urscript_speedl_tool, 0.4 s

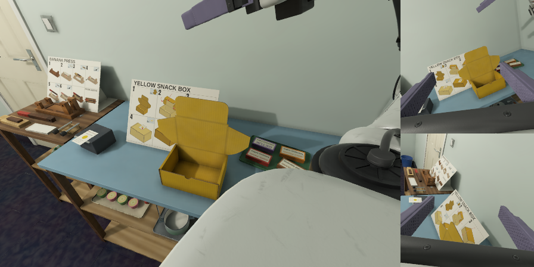R 34 18 400, -55 29 78, 77 -20 61, 128. L -346 163 54, 53 7 84, 83 15 -54, 128. Base. Head -55 38. Camera 572, 0 61 79, 100 0 0

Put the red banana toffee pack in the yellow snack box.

speedl(in_tool([0.001, -0.003, 0.001, 0.00, 0.00, 0.00]), a=5) # right
rq_move(0) # right
speedl(in_tool([0.001, 0.000, -0.003, 0.00, 0.00, 0.00]), a=5) # left
rq_move(0) # left
set_base([-0.069, 0.002, -0.153])
set_head([0.00, 0.00])
